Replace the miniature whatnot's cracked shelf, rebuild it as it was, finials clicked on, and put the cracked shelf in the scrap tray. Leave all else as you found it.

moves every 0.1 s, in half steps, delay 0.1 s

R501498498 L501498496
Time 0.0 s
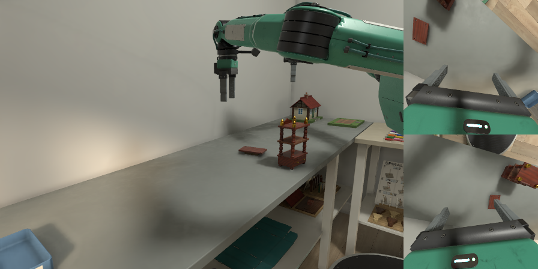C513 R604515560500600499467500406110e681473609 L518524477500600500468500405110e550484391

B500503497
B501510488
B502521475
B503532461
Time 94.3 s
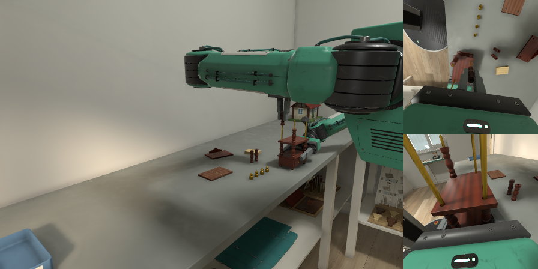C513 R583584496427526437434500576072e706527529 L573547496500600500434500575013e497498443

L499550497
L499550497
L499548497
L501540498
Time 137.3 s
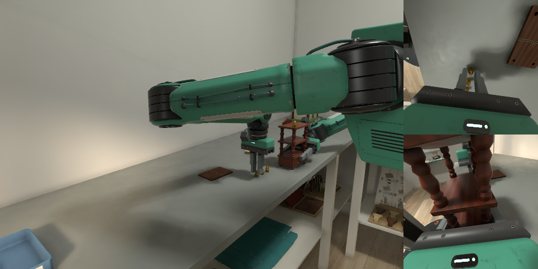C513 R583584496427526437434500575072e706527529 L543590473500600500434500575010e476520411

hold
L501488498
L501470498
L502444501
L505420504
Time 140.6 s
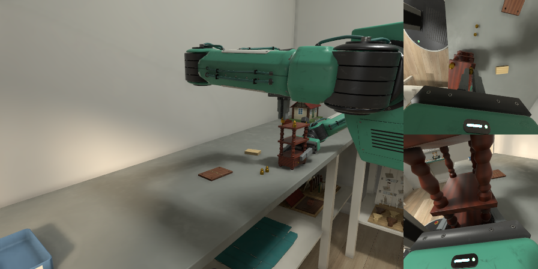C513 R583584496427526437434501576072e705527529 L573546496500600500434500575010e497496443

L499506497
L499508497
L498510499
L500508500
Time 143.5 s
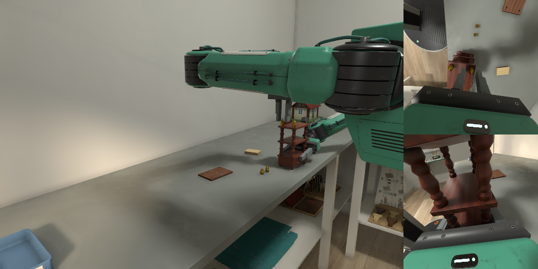C513 R583584496427526437435501576072e706527529 L573548496500600500434500575026e497497443

L469476474
L453506461
L451546460
L456578462
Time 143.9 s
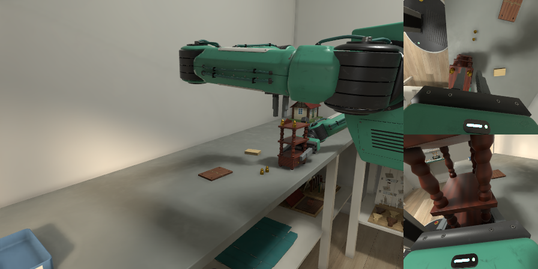C513 R583584496427526437435501576072e705527529 L567544492500600500434500575026e492495438

L460586466
L458586465
L458586465e468544454
L460586466e472540455
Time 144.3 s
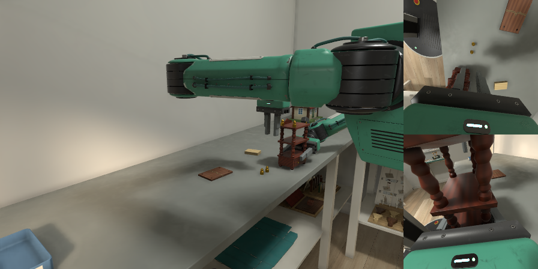C513 R583584496427526437435501576072e705526529 L557563484500600500434500575026e483507426

L461586466e476540457
L468580471
L479568481
L490548492
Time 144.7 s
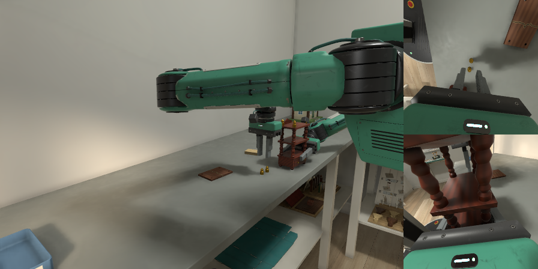C513 R583584496427526437435501576072e706527529 L550579478500600500434500575026e480513420

L497526497
hold
hold
hold
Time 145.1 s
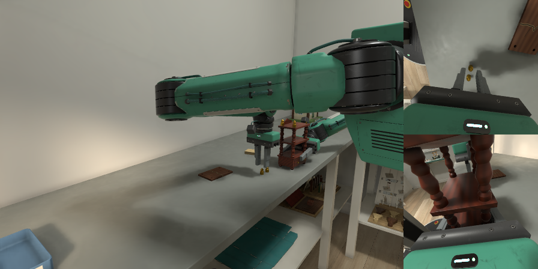C513 R583584496427527437435501576072e706527529 L549586477500600500434500575026e479517418

hold
hold
L500500500
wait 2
L500498500
hold
L500502500
L501516498
L501528498
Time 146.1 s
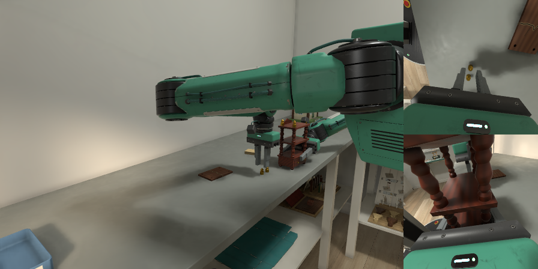C513 R583584496427527437435501576072e706527529 L549586478500600500434500575026e479517419

L501524498
L501512498
hold
hold
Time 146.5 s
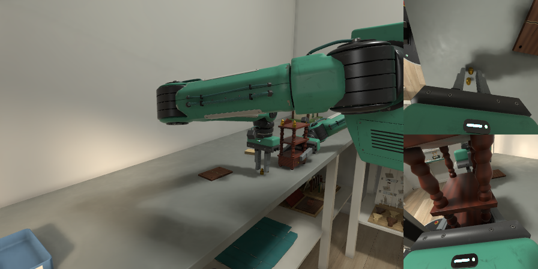C513 R583584496427527437435501576072e706527529 L549590478500600500434500575026e480520419

L498500499
hold
L500500500500500500474
L501498498
L501498498
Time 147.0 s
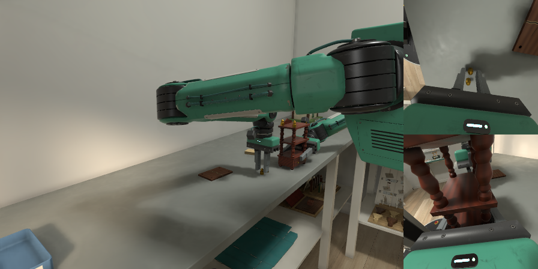C513 R583584496427526437434501576072e706527529 L549590478500600500434500575015e480520419

hold
L500496500
L500480500
L501458498
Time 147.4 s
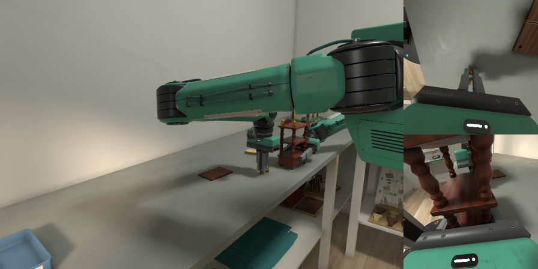C513 R583584496427527437434501576072e706527529 L549590478500600500434500575010e480520419

L499428497
L501406498e494446500
L507394503
L516392508
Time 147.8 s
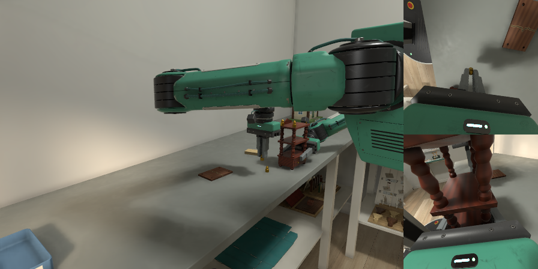C513 R583584496427527437434501576072e706527529 L549574478500600501434500575010e479513418

L531394514
L542398520
L553402524e536444552
L560406529e540442553
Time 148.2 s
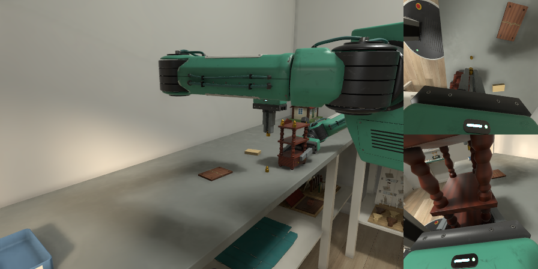C513 R583584496427526437434501576072e706527529 L556552481500600500434500575010e482501424

L568420534
L580434538
L591454543
L596470547
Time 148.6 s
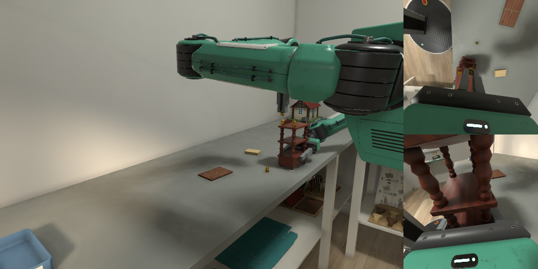C513 R583584496427526437434501576072e705527529 L571536489500600500434500575010e492491437

L599486548e581484569
L596498547e583490563
L582522537e570508552
L560542529e552522539
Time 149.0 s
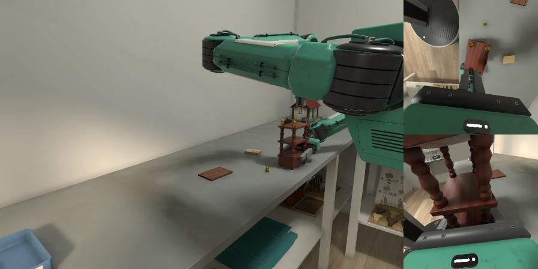C513 R583584496427526437434501576072e705527529 L592534499500600500434500575010e510487452

L531552514
L509550504
L499532497
L499514497
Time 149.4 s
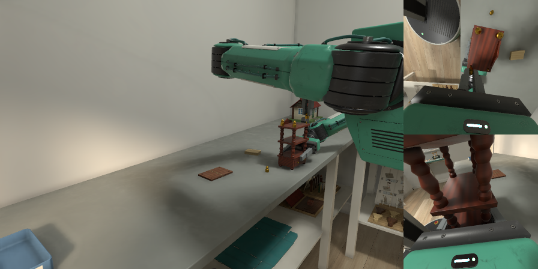C513 R583584496427526437434501576072e705527529 L598545502500600500434500575010e517492457

hold
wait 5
L497500497
hold
hold
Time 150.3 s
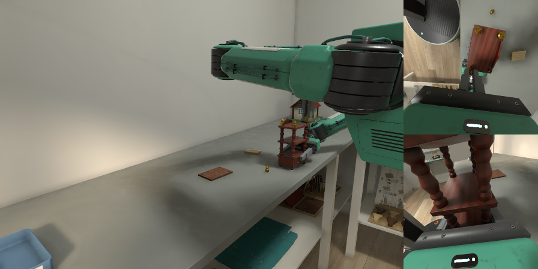C513 R583584496427527437434501576072e705527529 L598546502500600500434500575010e516493457

hold
L499500497
L497502497
L497504497
L497508497
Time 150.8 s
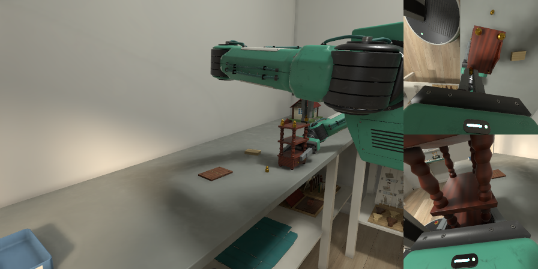C513 R583584496427527437434501576072e705527529 L597546501500600500434500575010e516493457

L499510497
L498508499
L499506497
hold
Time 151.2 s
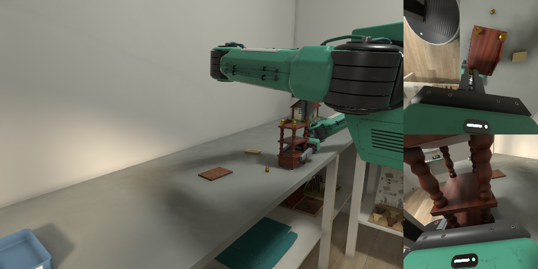C513 R583584496427526437435501576072e705527529 L597548501500600500434500575010e516494457

hold
hold
L500510500
L500520500
L500526500
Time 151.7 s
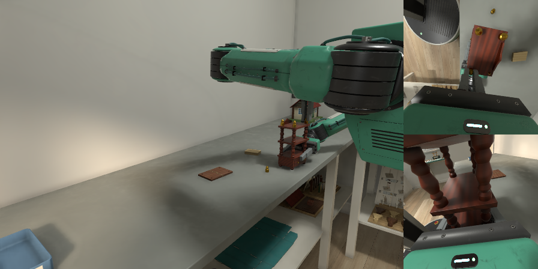C513 R583584496427526437434501576072e705527529 L597549502500600500434500575010e516495457

L500532500
L498532499498500499500
hold
hold
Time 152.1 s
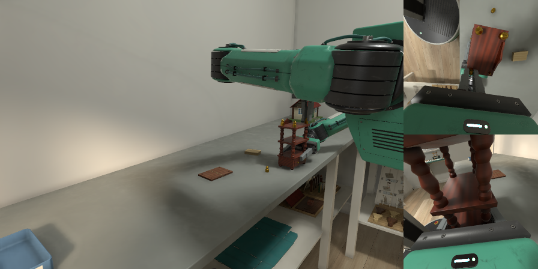C513 R583584496427526437434500576072e705527529 L598549502500600500434500575010e516495457

L499514497
L499498497
L499494497
hold
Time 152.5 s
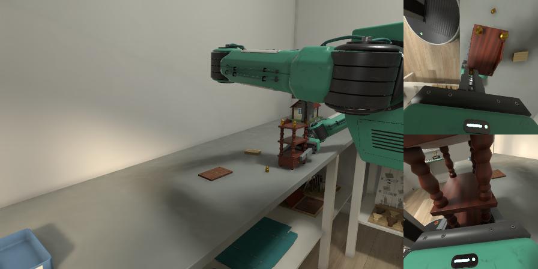C513 R583584496427526437434501576072e705527529 L598549502500600500434501575010e516495457

hold
L499494497500500500516
hold
hold
hold
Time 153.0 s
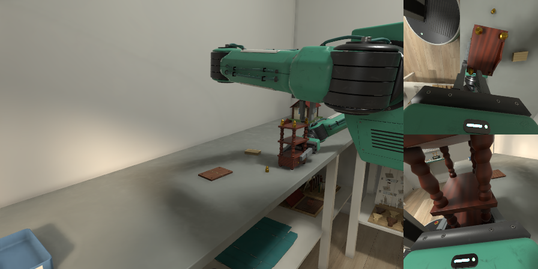C513 R583584496427526437434501576072e705527529 L597548502500600500434501575026e516495457

L498490499
L499474497e501482498
L488456493
L466446483
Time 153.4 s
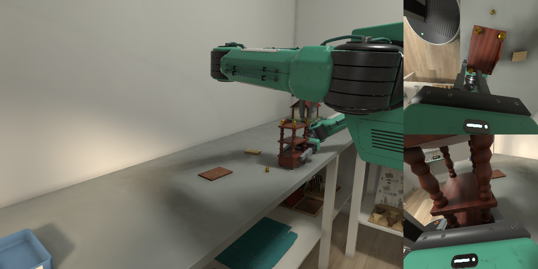C513 R583584496427526437434501576072e705527529 L597546502500600499434501575026e516493457

L438454470
L415476459
L402494455
L400504454e418508429
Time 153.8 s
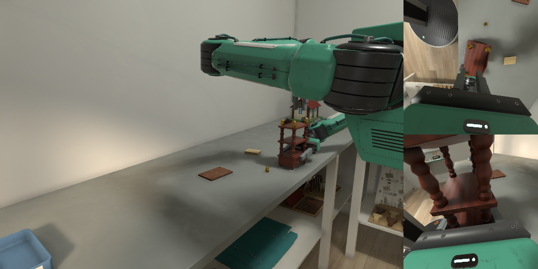C513 R583584496427526437434501576072e705527529 L583537495500600500434500575026e502490446

L404518455e425512427
L411540458
L425564466
L444584473
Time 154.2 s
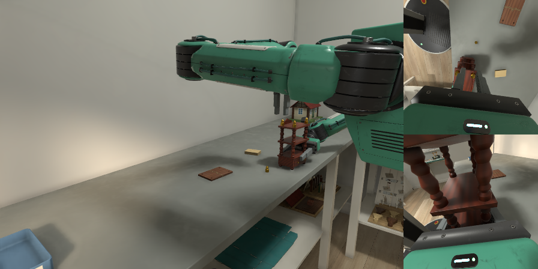C513 R583584496427526437435501576072e706527529 L566542488501600500434500575026e490493435

L460598481
L471604485e479554475
L480606490e487552482
L488606493
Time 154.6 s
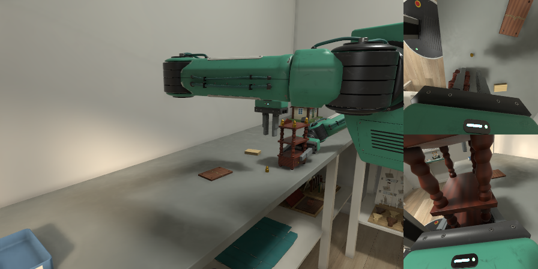C513 R583584496427527437435501576072e706527529 L556564483500600500434501575026e483507426

L495598496
L499584497
L501558498
L501528498
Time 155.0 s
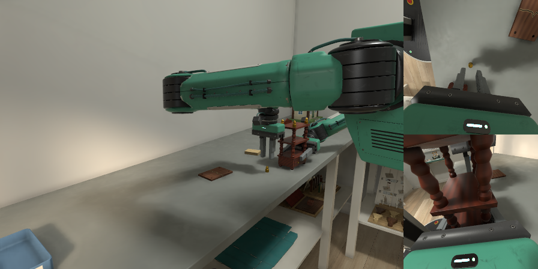C513 R583584496427527437435501576072e706527529 L555582483500600499434501575026e483515426

L500508500
hold
hold
L501498498
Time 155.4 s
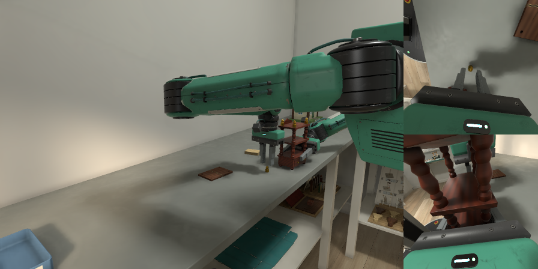C513 R583584496427527437435501576072e705527529 L555586483500600500434500575026e483517426

hold
hold
hold
L503498499
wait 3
L500516500
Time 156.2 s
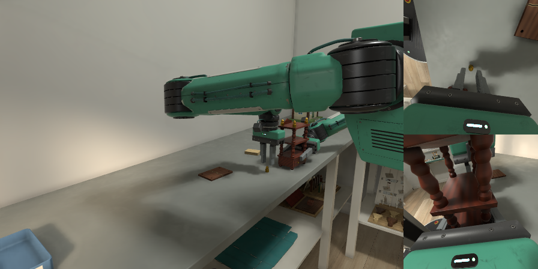C513 R583584496427527437434501576072e705527529 L555585483500600500434500575026e484517426

L500530500
L501528498
L498512499
hold
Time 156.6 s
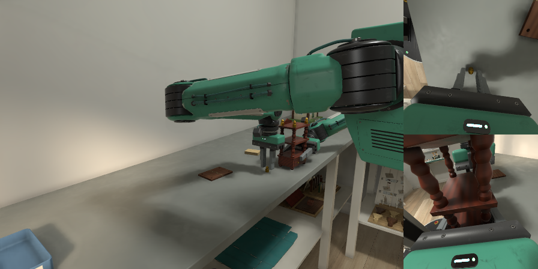C513 R583584496427527437435501576072e705527529 L555590483500600500434500575026e484520426

L499500497
L501500498
hold
L500500500500500500474
hold
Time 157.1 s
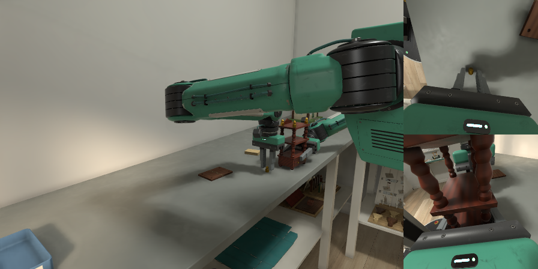C513 R583584496427527437434501576072e705527529 L555590483500600500434500575024e484520426

L501498498
hold
L501496498
L499480497
L498458499e496472500
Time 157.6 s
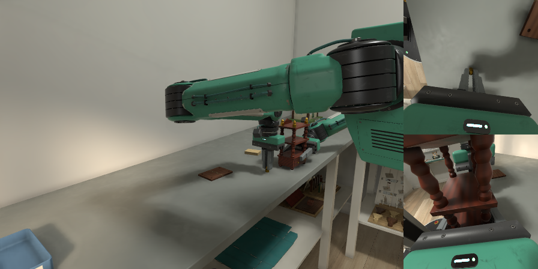C513 R583584496427527437434501576072e705527529 L555590483500600500434500575010e484520426

L498430499e494458500
L501408498e494448500
L501394498
L500390500500500500500
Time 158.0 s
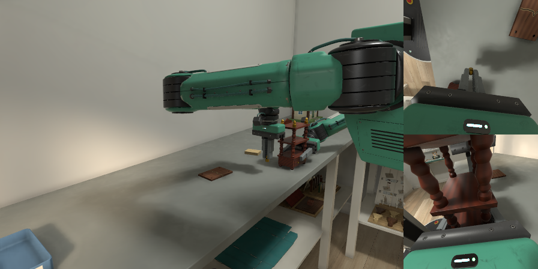C513 R583584496427527437434501576072e705527529 L555577483500600500434500575010e483512426

L503388503
L509390505
L520392514e519438522
L531398525
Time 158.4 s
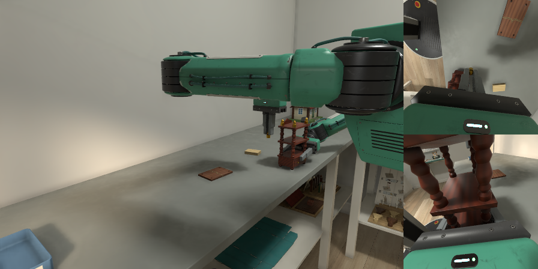C513 R583584496427527437434501576072e705527529 L557551484500600500434500575010e484497427

L547414539
L562436551
L575464562
L584484568
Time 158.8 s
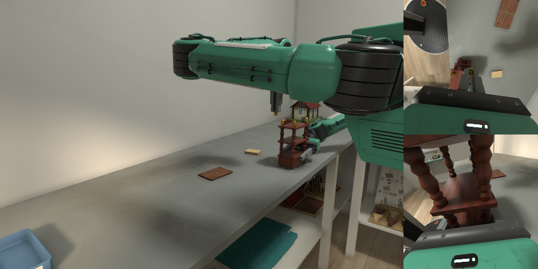C513 R583584496427527437434501576072e705527529 L567535493500600500434501575010e495489440

L587496569e583492574
L584502568e582492565
L567522555
L549542540
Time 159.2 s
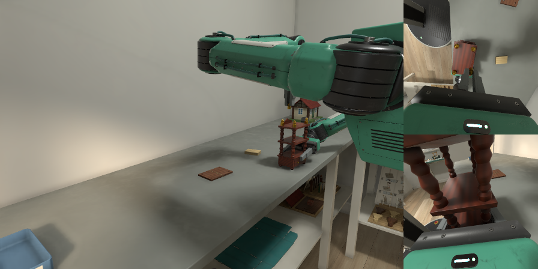C513 R583584496427527437434501576072e705527529 L583534505500600499434501575010e509488451

L525554520
L507550505
L498532499
L499514497
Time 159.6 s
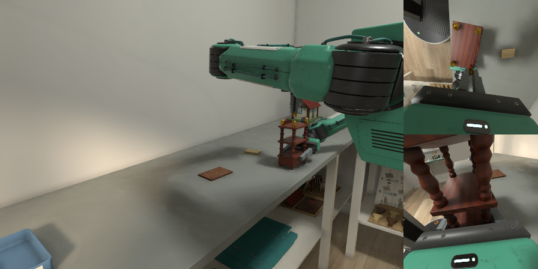C513 R583584496427527437434501576072e705527529 L590545511500600500434500575010e515494456

hold
L499500497
hold
hold
hold
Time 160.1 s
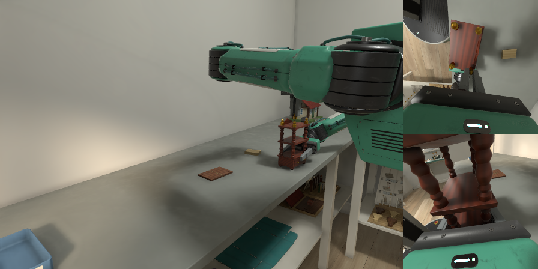C513 R583584496427527437435501576072e705527529 L589546511500600500434500575010e515494456

hold
L499500497
L499502497
L499506497
L499508497
L499508497
L499508497
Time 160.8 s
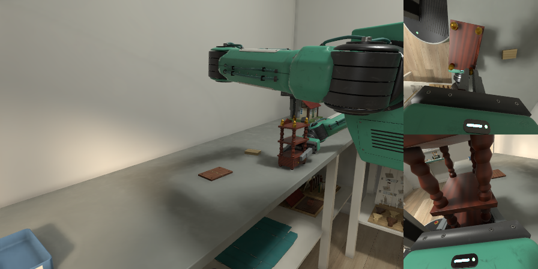C513 R583584496427527437435501576072e705527529 L589547511500600500434500575010e514495456

hold
hold
hold
L501510498
L501520498
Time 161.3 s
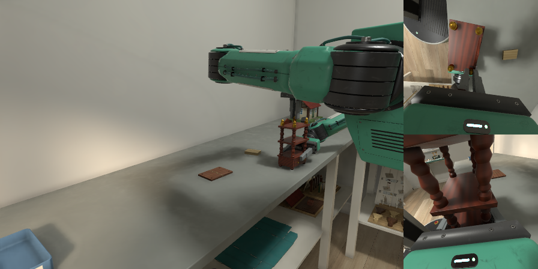C513 R583584496427527437435501576072e705527529 L589548511500600500434500575010e514495456

L499528497
L499534497500500500500
hold
L499532497
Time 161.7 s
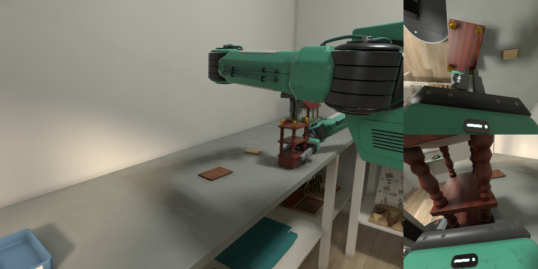C513 R583584496427526437434501576072e705527529 L589549511500600501434499575010e514496456

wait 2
L499514497
L499498497e504492501
L501494498
hold
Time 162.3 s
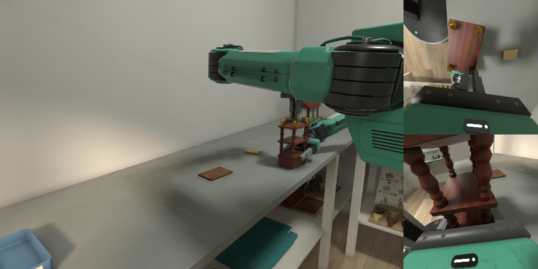C513 R583584496427526437435501576072e705527529 L589549511500600500434500575010e514496456

hold
R501506496499500502533 L499494497500500500516
hold
hold
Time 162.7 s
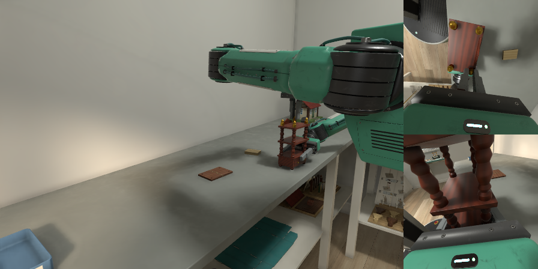C513 R583585496427527437435500576084e706527529 L589549511500600500434500575022e515495456

hold
R499498497500500500500 L500496496
R499494497 L499482497
R499490497 L495464496
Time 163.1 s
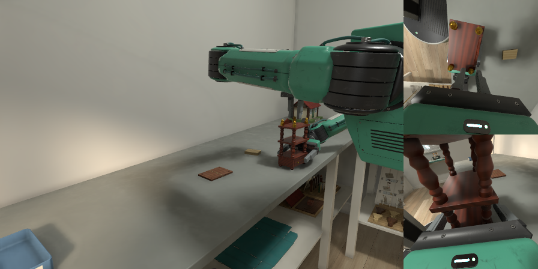C513 R583585496427526437435500576105e706528529 L589548511500600500434500575026e515494456

L474448488
R504496501 L450446479
R518496513 L420466468
R534492528 L401488461e426500442
